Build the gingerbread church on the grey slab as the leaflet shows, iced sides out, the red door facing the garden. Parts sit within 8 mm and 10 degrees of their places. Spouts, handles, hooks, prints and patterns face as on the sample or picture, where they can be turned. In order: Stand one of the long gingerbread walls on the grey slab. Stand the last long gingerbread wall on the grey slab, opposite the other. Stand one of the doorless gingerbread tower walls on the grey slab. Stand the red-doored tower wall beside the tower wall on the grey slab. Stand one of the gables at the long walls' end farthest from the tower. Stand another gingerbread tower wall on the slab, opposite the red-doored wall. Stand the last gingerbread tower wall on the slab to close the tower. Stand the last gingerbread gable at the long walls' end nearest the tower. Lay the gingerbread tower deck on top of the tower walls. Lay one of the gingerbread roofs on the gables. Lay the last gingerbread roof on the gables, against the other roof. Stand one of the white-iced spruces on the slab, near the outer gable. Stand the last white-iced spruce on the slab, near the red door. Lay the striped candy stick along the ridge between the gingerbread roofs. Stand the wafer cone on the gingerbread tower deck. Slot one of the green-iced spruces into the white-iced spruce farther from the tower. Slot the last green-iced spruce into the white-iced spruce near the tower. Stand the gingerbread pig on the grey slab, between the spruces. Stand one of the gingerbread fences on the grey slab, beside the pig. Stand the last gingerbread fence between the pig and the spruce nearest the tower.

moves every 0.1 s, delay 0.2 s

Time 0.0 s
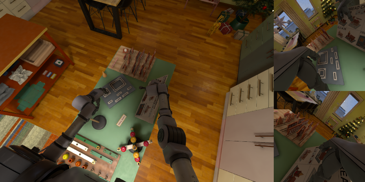C568 R532713343500600500539500592096t515488623i526605624m505606625r484606622l460602603e537624249 L437702316500600500461500408096t515512623i526395624m505394625r484394622l460398603e400641218 E523568

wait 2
Rr501490501l500498501
Rr504458494l505476507
Rr505437467l511447495
Rr503449447l512440467
Rr501478457l507462454
Rr500496479l501490466
Rr500499493l499501485
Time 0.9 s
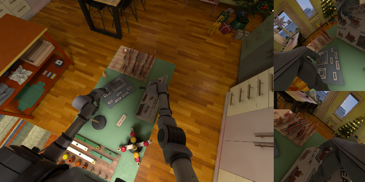C568 R532713343500600500539500592096t515488623i526605624m505606625r489543591l472548597e537624249 L437702316500600500461500408096t515512623i526395624m505394625r484394622l460398603e400641218 E523568

Rr500500495l500501494
Rt500503501i500497501m500496500l500500496 L501498500
Rt500507501i499493501m500493500 L504494499501500498500
Rt500510501i499490501m500490500 L508487498503500496500
Rt500511501i499490500m500489500 L513480497505500494500
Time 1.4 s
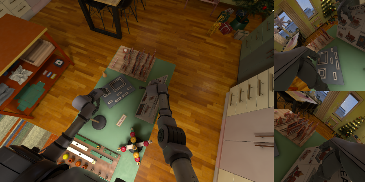C568 R532713343500600500539500592096t515488623i526605625m505605625r489540567l473538560e537624249 L437702316500600500461500408096t515512623i526395624m505394625r484394622l460398603e400641218 E523568

Rt500510500i499490500m500489500 L518471497506499492500
Rt500511500i499490500m500489500 L523463497507499490500
Rt500511500i499490500m500489500 L526458497509500489500
Rt500511500i499490500m500489500 L528457496509500488500
Rt500511500i499490500m500489500 L528457496509500488500
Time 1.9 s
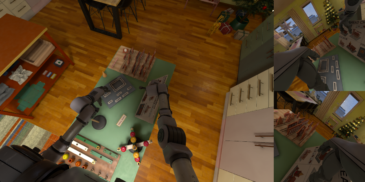C568 R532713343500600500539500592069t515504625i524588626m505589625r489540566l473538560e537624249 L445689315511599509462513408096t515512623i526395624m505394625r484394622l460398603e399639214 E523568

Rt500510500i499489500m500489500 L528457497508500488500
Rt500509500i499489500m500489500 L527456497508500488500
Rt500510500i499494500m500495500 L526458497509500488500
Rt500508500i499494500m500495500 L523462498508500489500
Rt500504500m500496500 L520468498507500490500
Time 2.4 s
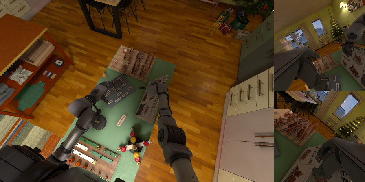C568 R532713343500600500539500592036t515520625i523572626m505571625r489540566l473538560e537624249 L460666314531592525468535412096t515512623i526395624m505394625r484394622l460398603e405641207 E523568

Rt500501499i500497499m500498499 L515477499505500493500
Rt500508498i500495499m500496499r500500499l500500499 L510486499503500495500
Rt500502500i500499500m500499500r500501500l500499500 L505493500
Rl500500501 L501497500
Rt500497501l500500501
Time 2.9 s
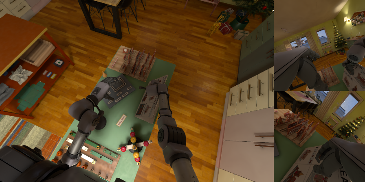C568 R532713343500600500539500592022t515529624i522565625m505566625r489540566l473538559e537624249 L470651313544583535474549417096t515512623i526395624m505394625r484394622l460398603e417643202 E523568

Ri500501500
Rr500499500
hold
R500499500
hold
hold
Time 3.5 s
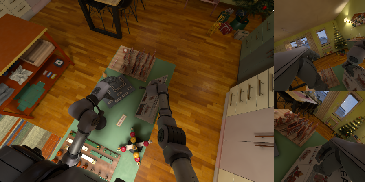C568 R532713343500600500539500592021t515529625i522565625m505565625r489540566l473537560e537624249 L470650313545582535474549417096t515512623i526395624m505394625r484394622l460398603e418644202 E523568

L500499500
hold
hold
hold
R502497502
R505493504500501500500
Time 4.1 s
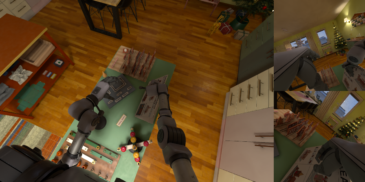C568 R532713343500600500539500592021t515529625i522565625m505565625r489540566l473537560e537624249 L470650313545582535474549417096t515512623i526395624m505394625r484394622l460398603e418644202 E523568

R509485508500503499500
R513479511501504499500
R517470514501505499500
R520464514501506500500
R520460514501507500500
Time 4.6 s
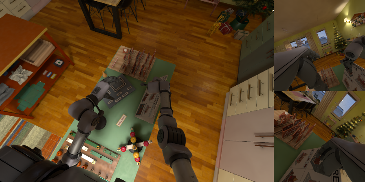C568 R537705347501600501543499590022t515529625i522565625m505565625r489540566l473537560e537625249 L470650313545582535474549417096t515512623i526395624m505394625r484394622l460398603e418644202 E523568

R519460512501507500500
R515465509501505500500
R512471506501504500500
R508480503500503501500
R505487502
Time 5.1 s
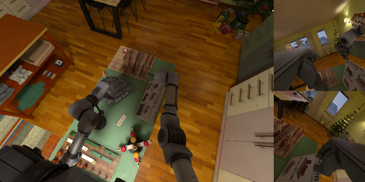C568 R546686353501600503553497585022t515529625i522565625m505565625r489540566l473537560e537625249 L470650313545582535474549417096t515512623i526395624m505394625r484394622l460398603e418644202 E523568

R502494501
hold
hold
hold
R502501500501501499500
R506501500502502499500
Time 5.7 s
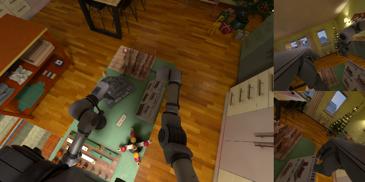C568 R548681354500600503554498584022t515529625i522565625m505565625r489540566l473537560e538624249 L470650313545582535474549417096t515512623i526395624m505394625r484394622l460398603e418644202 E523568

R511502500504504498500
R518502500506507496500
R523502500509509494500
R529502499512510493500
R533501497514511493500
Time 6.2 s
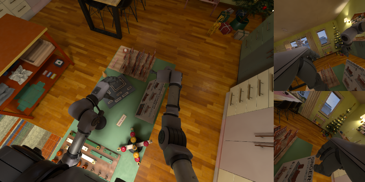C568 R553682354505599509560490579022t515529625i522565625m505565625r489540566l473537560e538626248 L470650313545582535474549417096t515512623i526395624m505394625r484394622l460398603e418644202 E523568

R535498496516511492500
R538496495519510490500
R539493492521508490500
R537490489523506490500
R534487486524503490500
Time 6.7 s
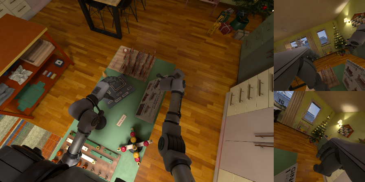C568 R572681353522591535570460560022t515529625i522565625m505565625r489540566l473537560e538632241 L470650313545582535474549417096t515512623i526395624m505394625r484394622l460398603e418644202 E523568

R528486483523499490500
R519488479521494491500
R509492475520490493500
R499497471516486495500
R492502468511482497500
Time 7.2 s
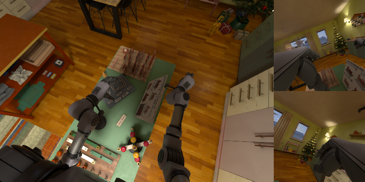C568 R587673346534566568560430538022t515529625i522565625m505565625r489540566l473537560e539641227 L470650313545582535474549417096t515512623i526395624m505394625r484394622l460398603e417644202 E523568

R487508465506480500500e493512461
R483514460500479503500e491509461
R480521455494480506500e491508459
R482525451489482508500
R485529446484486510500
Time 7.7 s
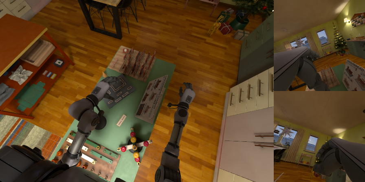C568 R580677328507557582546425548022t515529625i522565625m505565625r489540566l473537560e535648207 L470650313545582534474549417096t515512623i526395624m505394625r484394622l460398603e417644202 E523568

R489531442479490511500
R493532436475495512500 L500500500
R498529433473500511500
R503525432473505509500
R507520432473510508500
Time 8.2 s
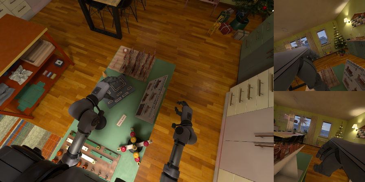C568 R573694297480580556546457578022t515529625i522565625m505565625r489540566l473537560e532650185 L470650313545582534474549417096t515512623i526395624m505394625r484394622l460398603e417643202 E523568

R512515432474514506500
R514508436477517503500
R515503438479519501500
R515498442481520499500
R515494448484520498500
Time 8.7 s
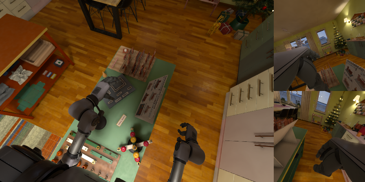C568 R578702260479595521566498575022t515529625i522565625m505565625r489540566l473537560e529647165 L470650313545582534474549417096t515512623i526395624m505394625r484394622l460398603e418643202 E523568

R514491456487518496500
R513490462490516496500
R511490468492514496500
R509491474494512496500
R506493482495509496500
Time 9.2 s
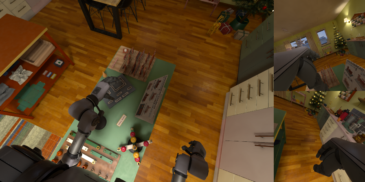C568 R586698235487599503587510548022t515529625i522565625m505565625r489540566l473537560e527643153 L470650313545582535474549417096t515512623i526395624m505394625r484394622l460398603e418644202 E523568

R504495489497506497500
R502497494
hold
hold
hold
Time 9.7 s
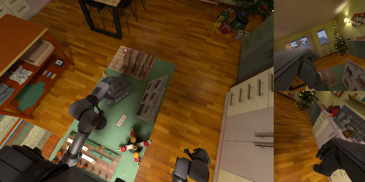C568 R588695227492600499593508536022t515529625i522565625m505565625r489540566l473537560e526641149 L470650313545582535474549417096t515512623i526395624m505394625r484394622l460398603e418644202 E523568

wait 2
B500499502
B500496505
B500493509
B500489513
B500486517
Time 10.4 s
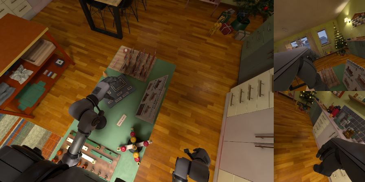C568 R589696227492600499593508537022t515529625i522565625m505565625r489540566l473537560e526641149 L470650313545582535474549417096t515512623i526395624m505394625r484394622l460398603e418644202 E523568

B501483521
B501481525
B501478529
B501474533
B501471536
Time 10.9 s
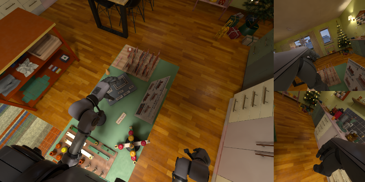C568 R587697227492600499593508537022t515529625i522565625m505565625r489540566l473537560e524642149 L469651313545582535475549417096t515512623i526395624m505394625r484394622l460398603e416645202 E523568

B501468540
B502465544
B502463547
B502460551
B502458553
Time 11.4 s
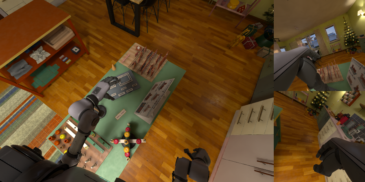C568 R590700230492600498592508538022t515529625i522565625m505565625r489540566l473537560e526645152 L471655315544582535475549416096t515512623i526395624m505394625r484394622l460398603e418648205 E523568

B503455556
B504452561
B504451563
B504448567
B503446568
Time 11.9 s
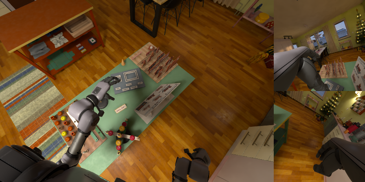C568 R587696229492600498592508539022t515529625i522565625m505565625r489540566l473537560e523641150 L467650313544582536476549416096t515512623i526395624m505394625r484394622l460398603e414644203 E523568

B504444571
B504443572
B505441575
B505438579
B505436581
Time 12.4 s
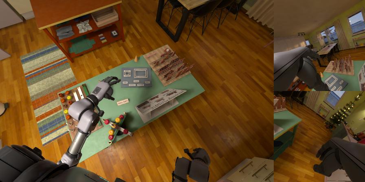C568 R592696231492600498592508539022t515529625i522565625m505565625r489540566l473537560e528642152 L472651314544582536477549416096t515512623i526395624m505394625r484394622l460398603e419644205 E523568

B505436581
B506434584
B506433585
B506432587
B506432586
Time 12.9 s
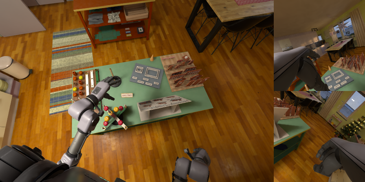C568 R591698229492600498591508540022t515529625i522565625m505565625r489540566l473537560e527643149 L470652311544582536477549416096t515512623i526395624m505394625r484394622l460398603e418645202 E523568

B507430589
B507429590
B507429591
B506430590
B506428591
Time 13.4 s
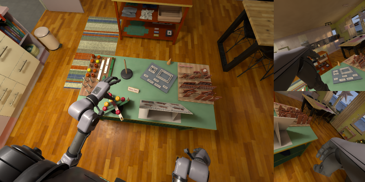C569 R589703225492600498591508540022t515529625i522565625m505565625r489540566l473537560e524649145 L468658307544582536477549416096t515512623i526395624m505394625r484394622l460398603e416651198 E523568

B507427592
B507427592
B507429590
B506430590
B506430589
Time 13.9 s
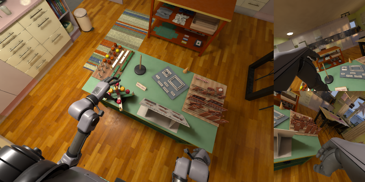C567 R586699233492600498591508540022t515529625i522565625m505565625r489540566l473537560e521645153 L464654315544582536478549416096t515512623i526395624m505394625r484394622l460398603e412647205 E523568

B506431588
B507431588
B507431588
B506433585
B505435583
